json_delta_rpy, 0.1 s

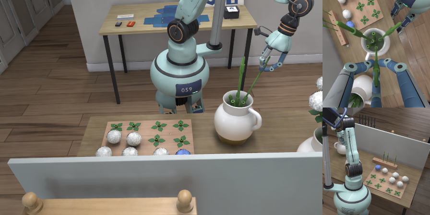R 391 191 364, -7 -33 -94, -33 90 -29, 7, tips 0 -12 146, 11 6 146, -9 5 145. Base. Camera 1179 -424 930, -76 18 -63, 28 96 -6

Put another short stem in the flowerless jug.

{"arm": {"position": {"x": -0.2, "y": -0.9, "z": -1.5}, "grip": 0.00}}
